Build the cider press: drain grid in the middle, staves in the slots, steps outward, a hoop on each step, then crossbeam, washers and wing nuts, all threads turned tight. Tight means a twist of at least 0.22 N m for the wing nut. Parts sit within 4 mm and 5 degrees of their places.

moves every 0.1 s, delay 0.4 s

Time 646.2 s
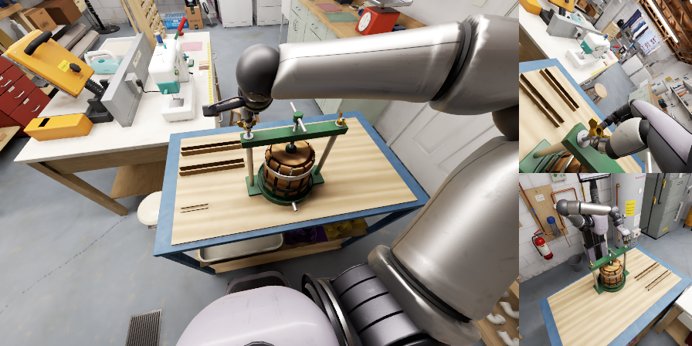C556 R492576337500600504482496598007t513526604i513555605m506538554r492536548e565522281 E490556

R498499499
hold
hold
hold
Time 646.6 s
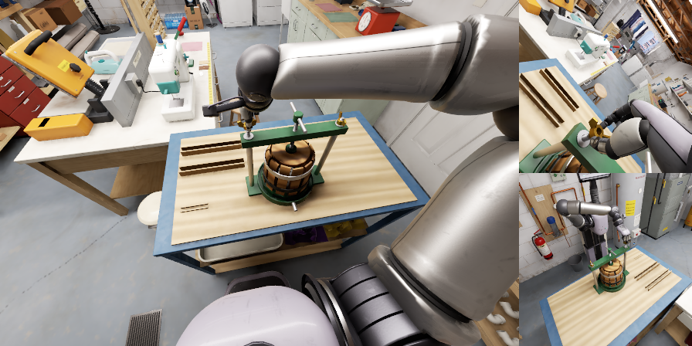C556 R492576337500600504482496598007t513526604i512556605m506537556r492535550e565521281 E490556

hold
R500503497
R500506496
R500507496
R500505498
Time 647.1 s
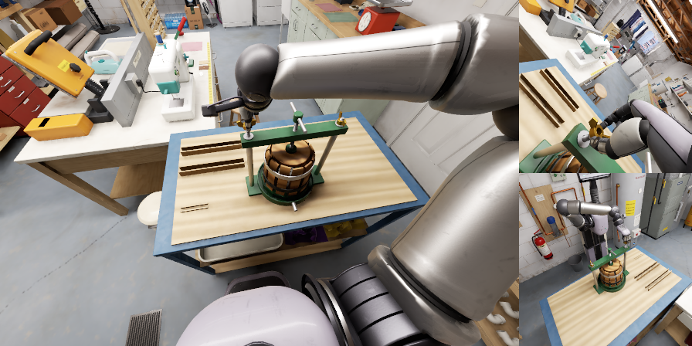C556 R492576337500600504482496598007t513526604i512556605m506537556r492535550e565521281 E490556

R499504499
R499504500
hold
hold
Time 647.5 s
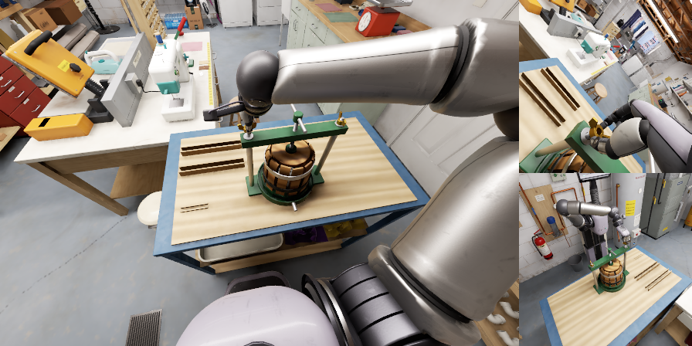C556 R492578336500600504482496598007t513526604i512556605m506537556r492535550e565522281 E490556

hold
hold
R499502499
R499504499
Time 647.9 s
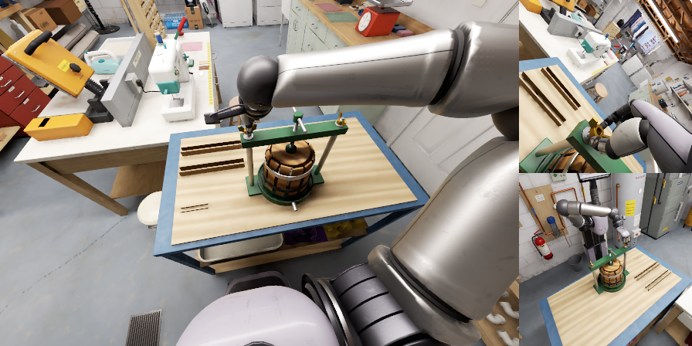C556 R492579336500600504482496598007t513526604i512556605m506537556r492535550e565522281 E490556

R499506499
R499506499
R499504499
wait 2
Rt500502499i501496499
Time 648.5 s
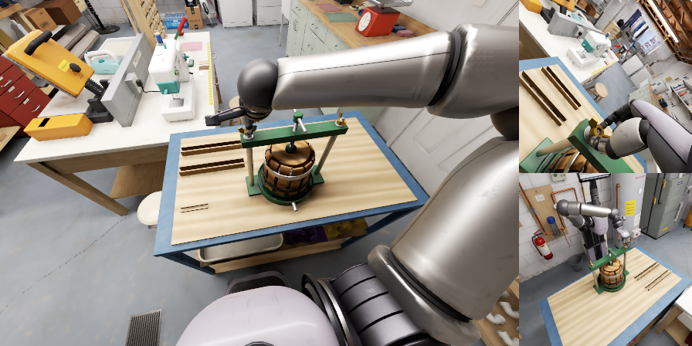C556 R492581336500600504482496598007t513526604i512556605m506537556r492535550e565522282 E490556

Rt500501500i500499500
Rt500499500i500501500
Rt500498500i500502500
Rt500496500i500503500
Rt500495500i500504500
Rt500486500i500512500m500500503r500499502
Rt500485500i500511500m500500504r500499504
Rm500500504
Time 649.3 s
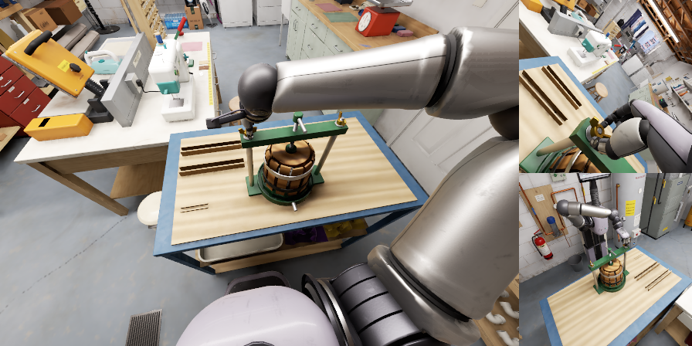C556 R492581336500600504482496598010t513525604i512558605m506537556r492535550e565522282 E490556

Rt500493500m500500503r500499503
hold
hold
Rm500500501
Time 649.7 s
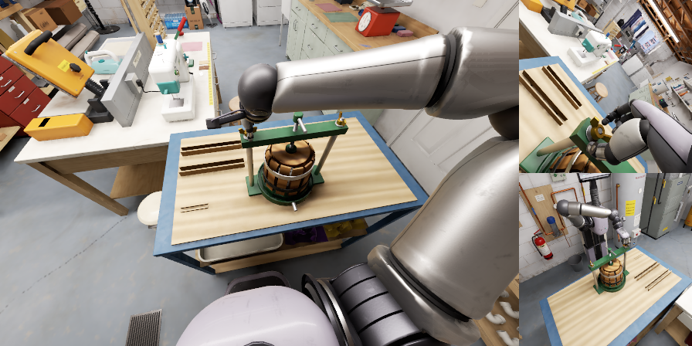C556 R492581336500600504482496598027t513513604i512569605m506537559r492534553e565522282 E490556

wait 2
R501499498499500500500
R503497496
R505496495498500500500
R506494494498500499500
R506495494498500499500
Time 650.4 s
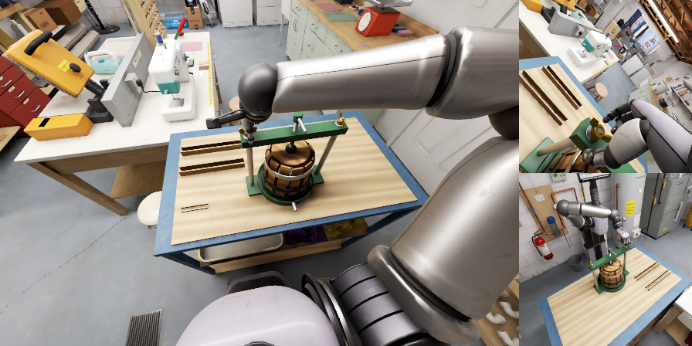C556 R492581336500600503482497598033t513508604i512570605m506537562r492533555e565522282 E490556

R506495494498500499500
R509497492499497500500
R512498489499495500500
R512499484500492500500
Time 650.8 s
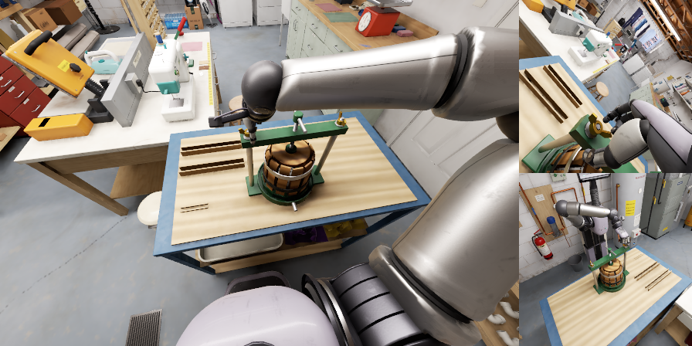C556 R495580334500600501482499598033t513508604i512570605m506537562r492533555e567522280 E490556

R508500481500492500500
R500500480500492500500
R492500480500492500500e506503498
R485500484500492500500i501496500e498501503
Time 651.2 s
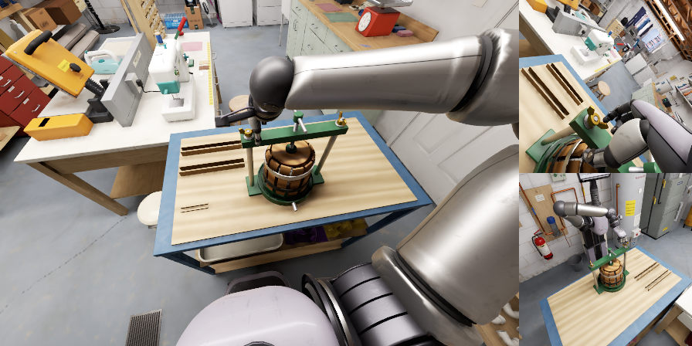C556 R498579332500600500478500598033t513508604i512570605m506537562r492533555e573524278 E490556

R481500490500492499500
R479500498500492499500i501496500
R479500505500491500500
R483500513500491500500
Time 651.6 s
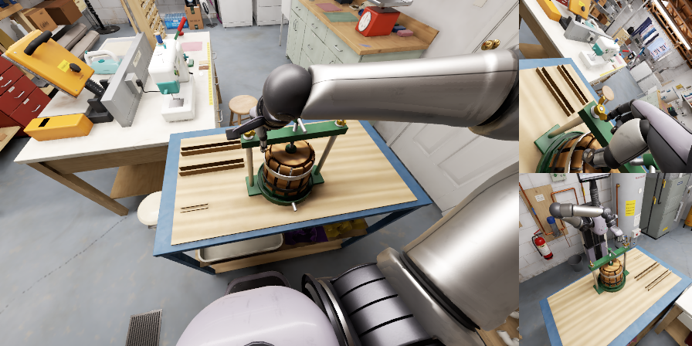C556 R497579325500600500468500595034t513508604i512573605m506537562r492533555e576525276 E490556

R488500519500492500500i501501501
R496500522500492500500
R502501523500492500500i501504501
R510501521500492500500
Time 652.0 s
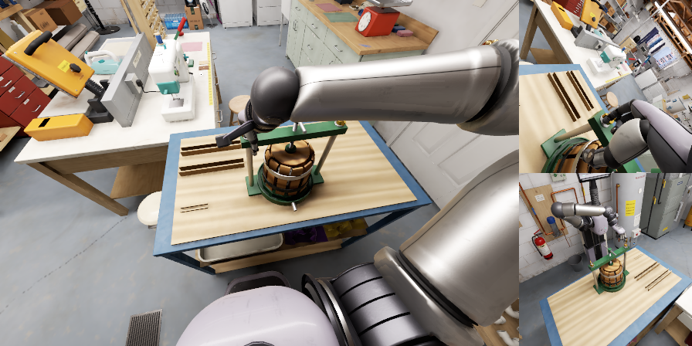C556 R492579325500600500460500592031t513508604i512568605m506537562r492533555e572524280 E490556

R515500517500492500500i500505500
R521500511500492500500i499505499
R523500504500492500500i499505499
R522500496500492500500i498503499e525519494
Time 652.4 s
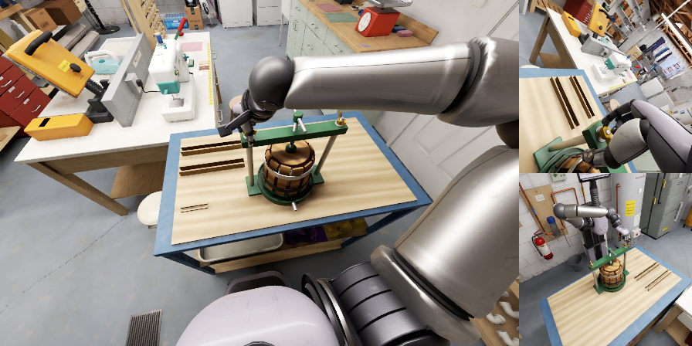C556 R491580332500600500451500587031t513508604i514567606m506537562r492533555e572527283 E490556

R519500489500492500500e523517492
R514500484500492500500i498498500
R508499480500492500500i499496500
R500499479500492500500i499495500
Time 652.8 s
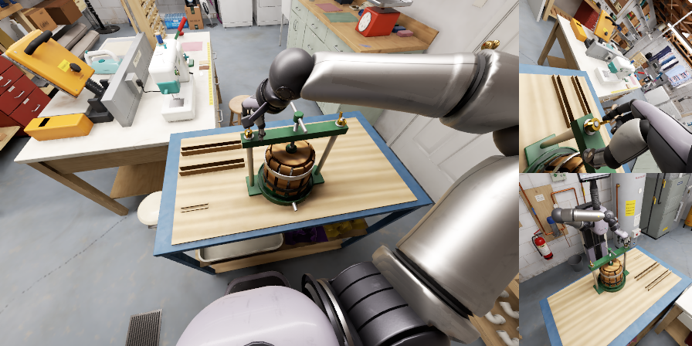C556 R499580335500600500441500581035t513508604i514574605m506537562r492533555e579533282 E490556

R493499480500492500500i500494500
R486500484500492499500i501493500
R481500489500492499500
R478500497500492500500i502495500
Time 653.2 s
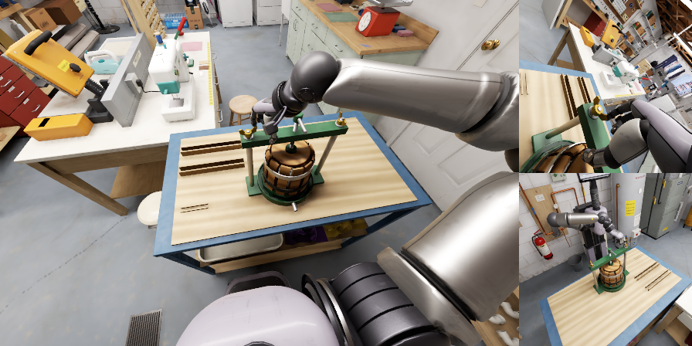C556 R503580331500600500435500576036t513508604i512576605m506537562r492533555e585537279 E490556

R478500504500492500500i502498501
R481500512500492500500
R486500518500492500500i501503501
R493500522500492500500i501504500
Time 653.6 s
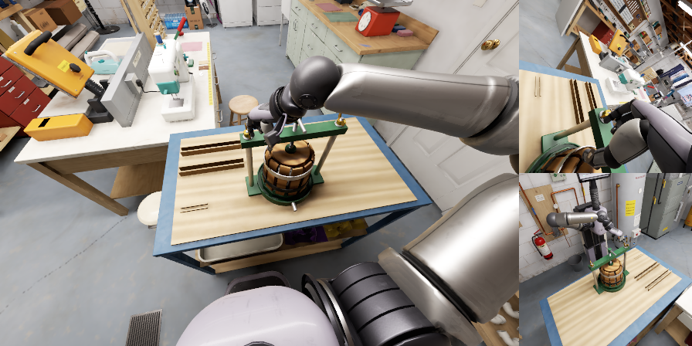C556 R498580326500600500428500569032t513508604i511568605m506537562r492533555e583535280 E490556

R500500524500492500500i500506500
R508501522500492500500i500506500
R514501519500492500500i499506500
R519500513500492500500i499505500
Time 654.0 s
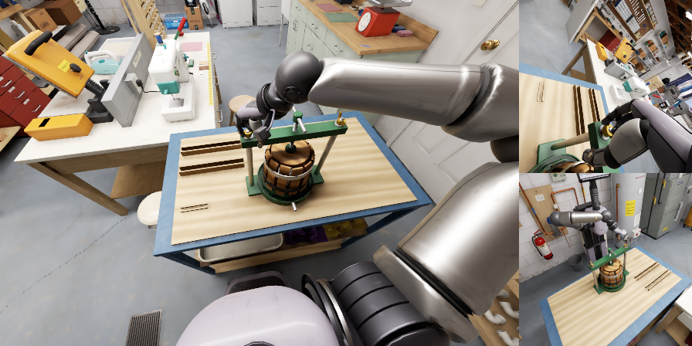C556 R493580331500600500421500561030t513508604i513566606m506537562r492533555e578535285 E490556

R522500507500492500500e514517499
R522500498500492500500
R520500491500492500500i498498500
R514500485500492500500
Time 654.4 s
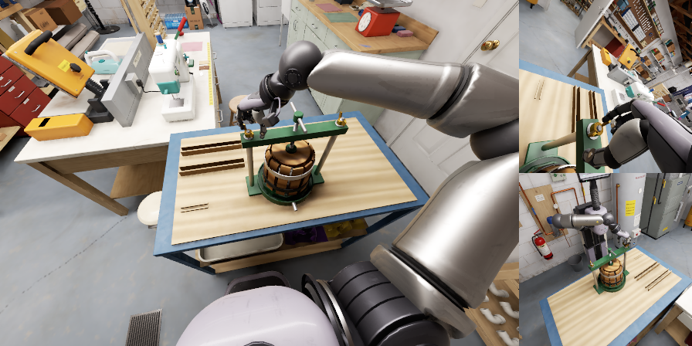C556 R496580337500600500416500554033t513508604i514572606m506537562r492533555e580539287 E490556

R508499481500492500500i499495500
R500499480500492499500i500494500
R494499480500492499500i501493500
R487500483500492499500i501494500
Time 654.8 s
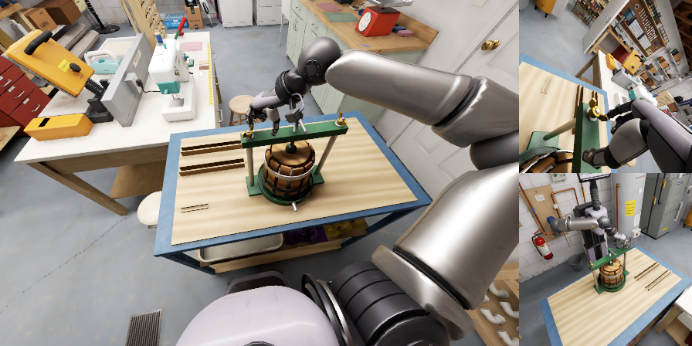C556 R503580337500600500411500545035t513508604i512576605m506537562r492533555e585544284 E490556

R481500488500492500500i502496500
R478500496500491500500
R477500503500491500500
R480500512500492500500i501502500
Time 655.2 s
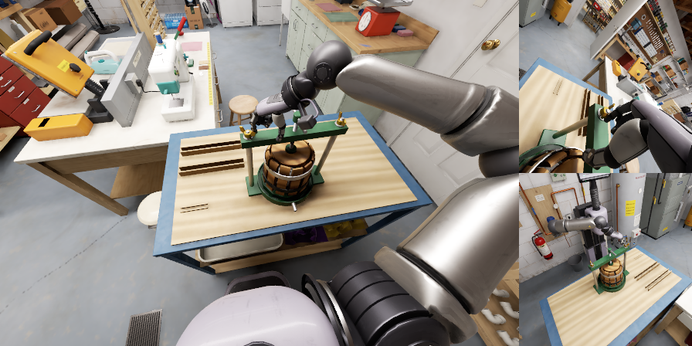C556 R503580330500600500407500535032t513508604i511569605m506537562r492533555e586544283 E490556

R484500517500492500500i501504500
R491500522500492500500i500505500
R497501523500492500500i500506500
R505500523500492500500i499506500
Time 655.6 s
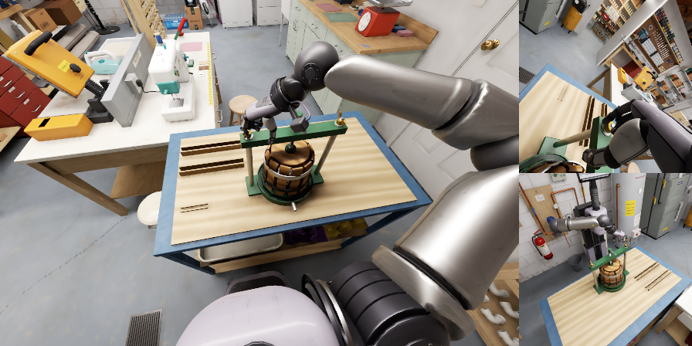C556 R497580330500600500404500527030t513508604i513566605m506537562r492533555e581543288 E490556

R512500520500492500500
R518500515500492500500
R521500508500492500500
R521500500500492500500i499498500
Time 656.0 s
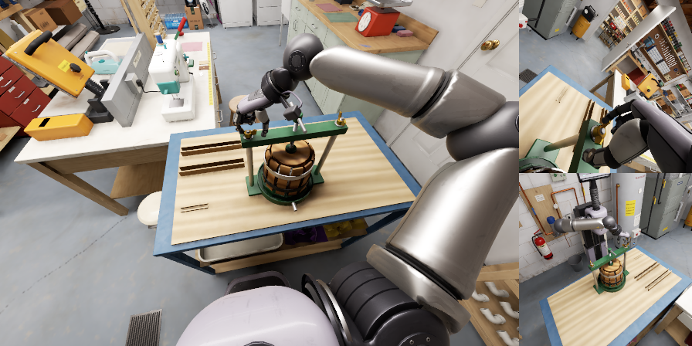C556 R494580337500600500401500517032t513508604i514569605m506537562r492533555e577544293 E490556

R519500493500492500500
R514500486500492500500i499495501e513510494
R509500481500492499500i499494501e511507494
R502499479500492499500
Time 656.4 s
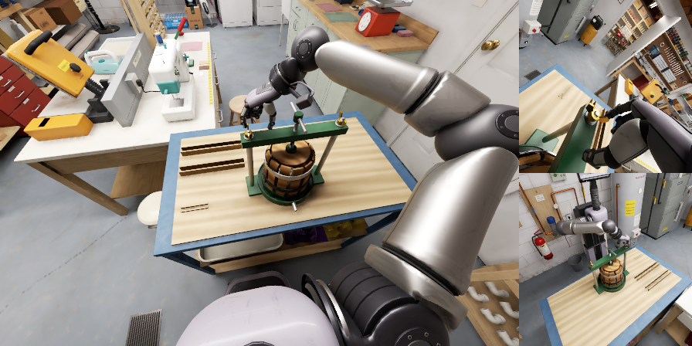C556 R500581342500600500400500507035t513508604i513575605m506537562r492533555e578546293 E490556

R494499480500492500500i501494500
R486499483500492500500i502496500
R482500487500492500500
R485500492
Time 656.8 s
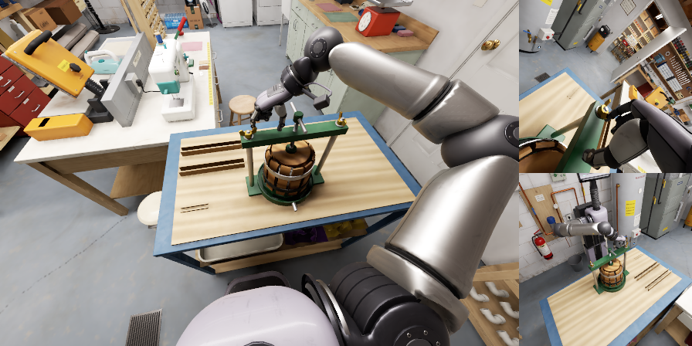C556 R505581337500600500400500497034t513508604i511572606m506537562r492533555e582549291 E490556

Ri501502500
Ri501504500
hold
Ri501505500
